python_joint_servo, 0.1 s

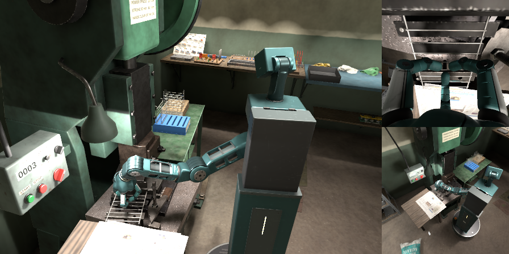R joints -112 60 53 -30 -84 -136, -102 590 875, 1 0 -100, -44 -90 -1, 16, tips 0 -16 137, 14 8 137, -14 8 137. Torso joints 545. Base. Camera -989 247 1754, 88 7 -47, 9 -100 3
arm.servo_j([-1.962, 1.041, 0.922, -0.517, -1.466, -2.380])
arm.gripper.move(0.016)
arm.move_thumb(0.000, -0.016, 0.137)
arm.move_index(0.014, 0.008, 0.137)
arm.move_middle(-0.014, 0.008, 0.137)
torso.move(0.545)
base.move(0.000, 0.000, 0.000)

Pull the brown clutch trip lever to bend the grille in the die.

arm.move_middle(-0.014, 0.009, 0.137)
